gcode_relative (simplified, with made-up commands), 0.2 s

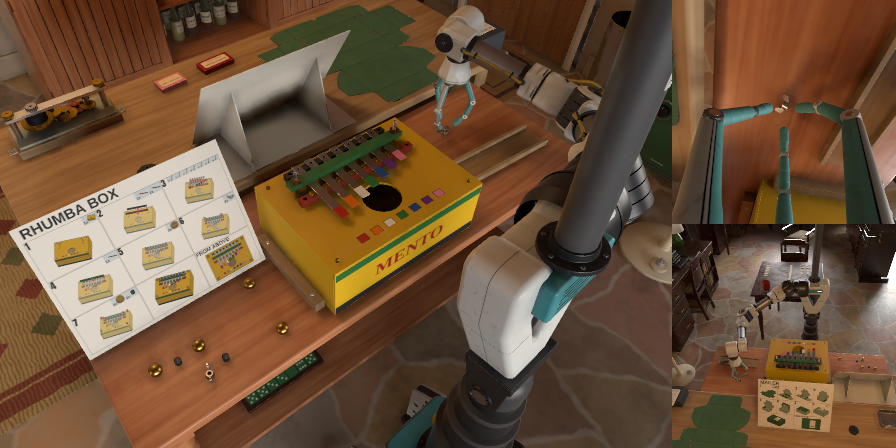R 594 -545 805, 0 0 -100, -95 31 0, 40, tips 0 -26 199, 23 13 199, -22 13 199. Base. Camera -113 493 1759, 49 -43 -76, -66 -75 0

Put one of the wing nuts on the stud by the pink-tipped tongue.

G91 G1 X0.5 Y-3.8 Z-8.6 A-3.2 B2.0 C2.0 S31.1
M100 (thumb) 0.0 4.9 -1.1
M100 (index) -4.9 -2.9 -1.1
M100 (middle) 5.8 -3.6 -1.0
